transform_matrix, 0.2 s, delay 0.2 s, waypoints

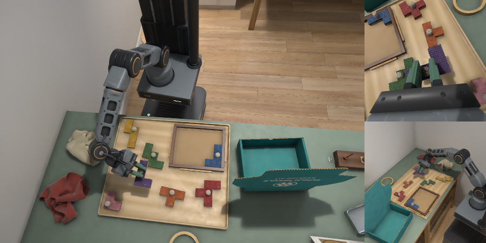R 629 95 112, 10 73 -68, 99 -13 1, 19. Base. Camera 806 371 1066, -41 -15 -90, -23 97 -6
matrix: 0.077 0.992 0.101 0.629 0.677 -0.127 0.725 0.095 0.732 0.012 -0.681 0.112; gripper: 0.019
base: 0.000 0.000 0.000

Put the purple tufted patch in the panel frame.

matrix: 0.408 0.839 0.359 0.569 0.538 -0.539 0.648 0.132 0.738 -0.071 -0.671 0.122; gripper: 0.000
